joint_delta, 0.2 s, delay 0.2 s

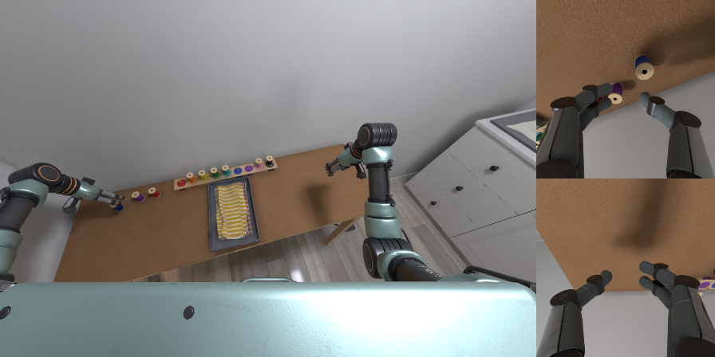R joints 20 11 104 17 -109 -101, 543 -271 170, 24 8 -97, -29 96 1, 37, tips 0 -28 145, 12 27 147, -12 27 146. L joints 4 60 69 70 -72 -131, 458 618 96, 24 -9 -97, 34 94 -1, 38, tips 0 28 145, 12 -27 146, -12 -27 146. Torso joints 763. Base. Head 0 56. Camera 124 2 732, 56 0 -83, 0 -100 0

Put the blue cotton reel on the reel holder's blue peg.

R500500500500500500501t500500500i500500500m500500500 L558469395479493384501t500500500i500500500m500500500 B500500500
